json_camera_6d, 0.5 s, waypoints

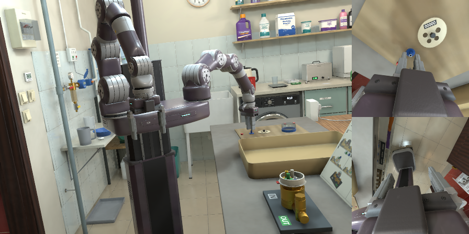R -92 53 1114, 11 97 20, -89 18 -43, 94. L 440 62 1927, 12 97 19, 60 9 -80, 22. Base. Camera 1394, -11 -97 -20
{"right": {"position": [-0.092, 0.053, 1.114], "rotation": [0.452, 0.128, -0.883, -0.886, 0.185, -0.426], "gripper": 0.094}, "left": {"position": [0.440, 0.062, 1.927], "rotation": [0.792, -0.208, 0.573, 0.599, 0.086, -0.796], "gripper": 0.022}, "base": [0.000, 0.000, 0.000]}

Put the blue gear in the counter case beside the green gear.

{"right": {"position": [-0.092, 0.053, 1.114], "rotation": [0.452, 0.128, -0.883, -0.886, 0.185, -0.426], "gripper": 0.094}, "left": {"position": [0.442, 0.074, 1.931], "rotation": [0.792, -0.211, 0.573, 0.599, 0.086, -0.796], "gripper": 0.022}, "base": [0.000, 0.000, 0.000]}
